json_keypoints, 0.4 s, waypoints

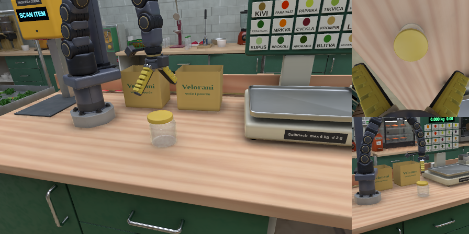R 348 50 171, 0 -1 -100, 1 100 -1, 88. Camera 814 -336 352, -66 64 -41, 71 70 -6
{"arm": {"points": [347.9, 50.8, 290.9, 347.5, -3.8, 171.2, 348.4, 104.3, 170.6]}}

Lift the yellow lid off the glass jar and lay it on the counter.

{"arm": {"points": [347.4, 50.6, 217.7, 347.3, -4.2, 98.1, 348.2, 103.9, 97.4]}}
